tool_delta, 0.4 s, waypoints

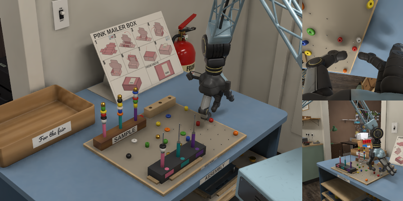R 231 865 1459, 2 100 4, 52 -5 86, 28, tips 0 -27 158, 30 117 163, 0 25 160, -30 123 159. Camera 919, 1 49 87, 100 -1 0

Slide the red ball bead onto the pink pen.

R500509517498500505501t500500500i500506495m500500500r500503497
